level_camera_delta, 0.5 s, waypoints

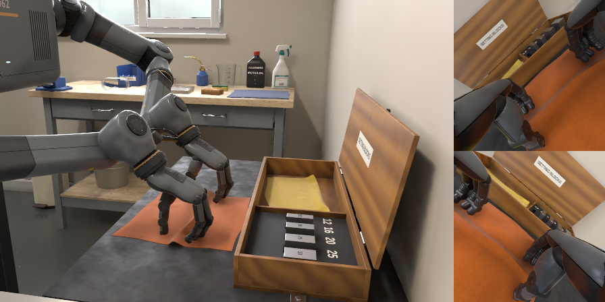R -71 360 697, 3 100 0, 99 -3 -15, 47, tips 17 -1 123, 25 61 125, 6 63 124, -13 55 121. L -34 360 874, 2 100 0, -95 2 30, 47, tips 16 -1 123, 25 -64 124, 6 -64 124, -13 -57 121. Base. Camera 368, 0 27 96, 100 -1 0

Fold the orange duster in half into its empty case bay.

R508505496499500501489t500502500i499489500m500491500r501492499 L509504499500499499491t500498500i500505500m500508501r500509500 B500500500
